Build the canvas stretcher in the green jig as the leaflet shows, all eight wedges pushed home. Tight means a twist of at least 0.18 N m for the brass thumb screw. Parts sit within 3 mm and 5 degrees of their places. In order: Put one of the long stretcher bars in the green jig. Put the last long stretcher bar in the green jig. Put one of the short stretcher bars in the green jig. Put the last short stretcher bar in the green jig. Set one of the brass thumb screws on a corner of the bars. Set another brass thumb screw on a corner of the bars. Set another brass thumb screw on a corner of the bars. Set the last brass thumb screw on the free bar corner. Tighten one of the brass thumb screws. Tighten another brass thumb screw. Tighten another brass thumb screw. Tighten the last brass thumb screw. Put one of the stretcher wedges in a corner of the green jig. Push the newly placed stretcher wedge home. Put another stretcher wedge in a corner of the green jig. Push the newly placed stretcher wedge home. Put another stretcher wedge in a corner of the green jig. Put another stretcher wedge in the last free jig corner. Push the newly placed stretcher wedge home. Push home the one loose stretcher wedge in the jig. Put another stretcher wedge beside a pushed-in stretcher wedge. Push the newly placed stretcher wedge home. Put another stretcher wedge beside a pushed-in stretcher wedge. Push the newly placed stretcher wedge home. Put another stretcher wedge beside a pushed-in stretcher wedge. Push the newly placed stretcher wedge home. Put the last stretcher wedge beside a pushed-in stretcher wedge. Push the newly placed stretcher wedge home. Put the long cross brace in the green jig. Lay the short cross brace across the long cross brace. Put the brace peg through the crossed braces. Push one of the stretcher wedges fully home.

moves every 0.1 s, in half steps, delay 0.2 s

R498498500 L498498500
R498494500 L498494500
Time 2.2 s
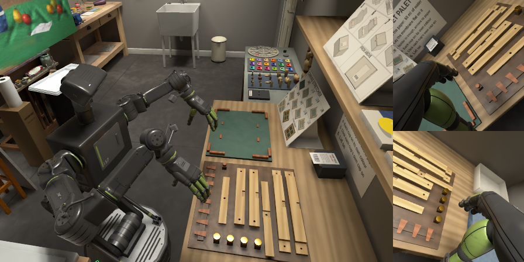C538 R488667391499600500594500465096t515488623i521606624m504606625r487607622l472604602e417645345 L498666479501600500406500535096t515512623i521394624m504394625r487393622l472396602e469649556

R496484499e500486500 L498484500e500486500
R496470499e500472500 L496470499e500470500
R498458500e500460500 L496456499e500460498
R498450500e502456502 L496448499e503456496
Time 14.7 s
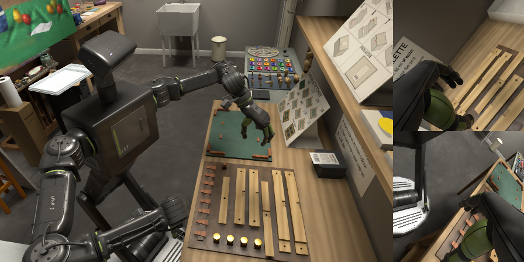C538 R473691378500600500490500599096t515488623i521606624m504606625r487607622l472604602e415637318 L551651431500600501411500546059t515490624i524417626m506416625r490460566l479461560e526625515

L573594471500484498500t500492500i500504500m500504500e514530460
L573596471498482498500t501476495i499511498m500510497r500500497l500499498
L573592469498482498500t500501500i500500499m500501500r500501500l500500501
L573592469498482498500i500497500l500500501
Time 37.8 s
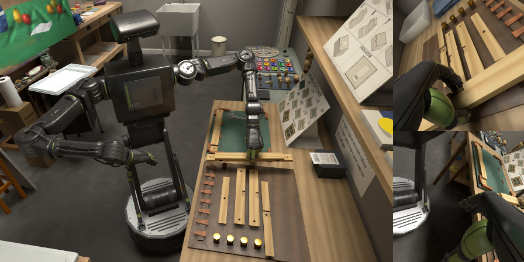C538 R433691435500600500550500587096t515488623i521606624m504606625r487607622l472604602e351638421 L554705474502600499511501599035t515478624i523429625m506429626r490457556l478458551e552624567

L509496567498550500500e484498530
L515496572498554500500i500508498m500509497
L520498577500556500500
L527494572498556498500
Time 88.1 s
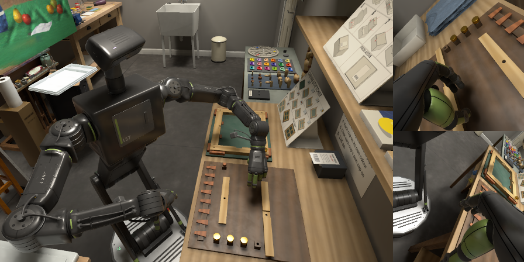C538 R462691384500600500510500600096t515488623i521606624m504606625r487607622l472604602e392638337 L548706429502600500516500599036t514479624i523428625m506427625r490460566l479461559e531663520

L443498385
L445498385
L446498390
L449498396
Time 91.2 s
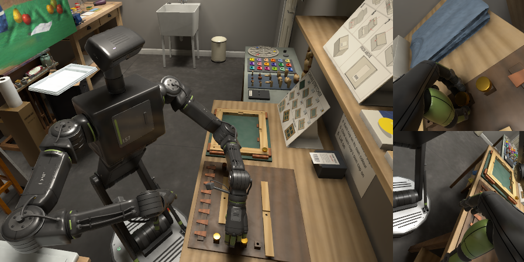C538 R461691384500600500510500599096t515488623i521606624m504606625r487607622l472604602e392638337 L525718377501600500515500599023t515474624i524436625m507436625r490460566l479461560e524677475

Lt500499500
Lt500496499i500504499m499505499r500500499l500500499
Lt501491498i499507498m499508498r500500497l501500497
L498494502t501493498i499505498m500506498
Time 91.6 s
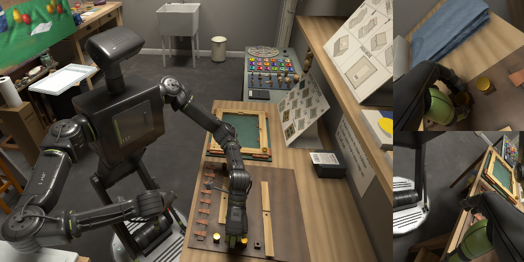C538 R461691384500600500510500599096t515488623i521606624m504606625r487607622l472604602e392638337 L525718377501600500515500599023t515472624i524435625m507433625r490460566l478461560e524677475

L498486502t501491498i499505499r500500497l501499497
L500476502t501489497i499506499m500505499r500500497l501500497
L500468502t501488497l500500498
L499456506t501487496i499507498m499507498r500500497l500500498
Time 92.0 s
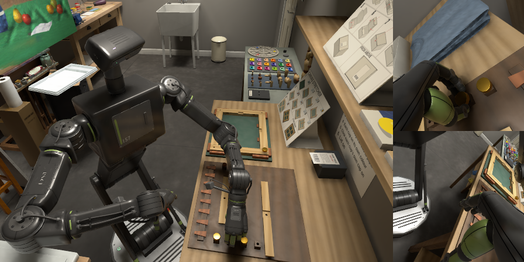C538 R461691384500600500510500599096t515488623i521606624m504606625r487607622l472604602e392638337 L525716377501600500515500599020t515471624i524436625m507436625r490460562l479460556e525676475

L500442512t501485496i499509498m500508497l500500498
L505444536t501484495i499510497m500508497r500499497l500499498
L510464573t501482494m500509496r500499497l500499498
L516484605
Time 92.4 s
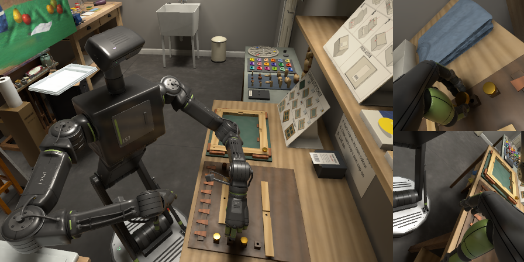C538 R461691384500600501510499599096t515488623i521606624m504606625r487607622l472604602e392638337 L525705381502600500515500599019t515471624i524437626m506436625r490460559l479460553e528672478

L519494622t502482494r500499498l500499499e516486615
L518498628l500499499e511476624
L516498627
L514498627r499498499
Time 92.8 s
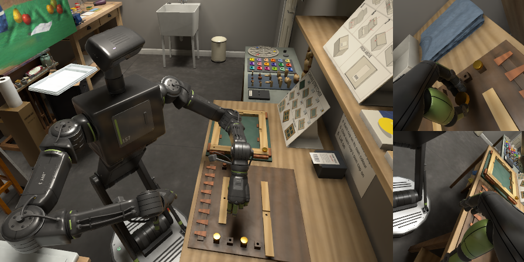C538 R461691384500600500510500599096t515488623i521606624m504606625r487607622l472604602e392637337 L529703405502600500515500599019t515470624i524437625m506436625r490458556l478459551e531670502

L510500628502500500500
L504500629
L496498628
L490498626
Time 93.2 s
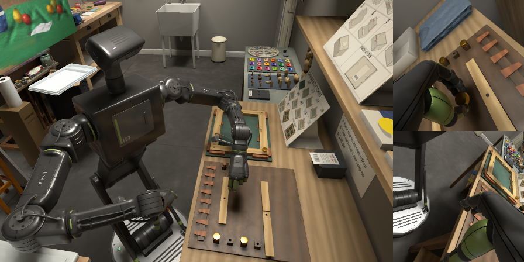C538 R461691384500600500510500599096t515488623i521606624m504606625r487607622l472604602e392638337 L531703433503600500515499599019t515470624i524437625m506436625r490457556l478458551e528657531

L484498625
L476498626
L472496625e446334534
L471496621
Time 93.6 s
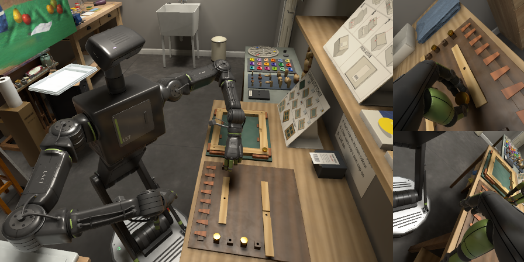C538 R462691385500600500510500599096t515488623i521606624m504606625r487607622l472604602e392638337 L527703460502600500517499599019t515470624i524437625m506436625r489457556l478458551e520622549

L469496618
L465498617
L463498615
L464504603
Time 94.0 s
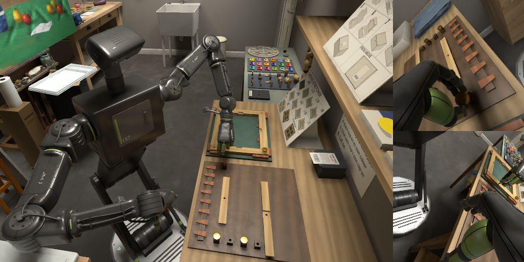C538 R461691384500600501510500599096t515488623i521606624m504606625r487607622l472604602e392638337 L521703486503600500516500599019t515470624i524437625m506436625r489457556l478458551e503604558

L470514582t503482495i498510497
L479526557
L488534528
L496530509
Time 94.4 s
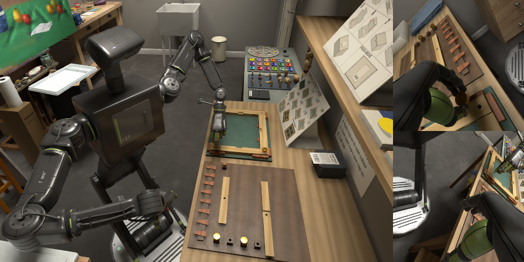C538 R461691385500600500510500599096t515488623i521606624m504606625r487607622l472604602e392638337 L515706504502600500516500599019t515471624i524437625m506437625r489457556l478458551e488603565

L498516502
L498502500
hold
hold
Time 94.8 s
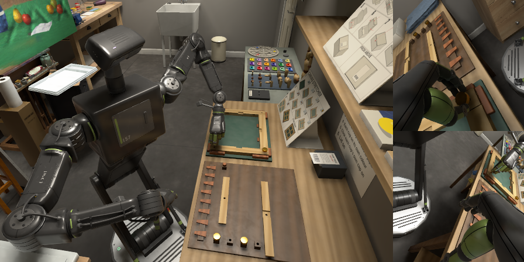C538 R462691385500600500510500599096t515488623i521606624m504606625r487607622l472604602e392638337 L515711505502600500516500599019t515471624i524437625m506437625r489457556l478458551e490606565

hold
hold
L498498498
hold
hold
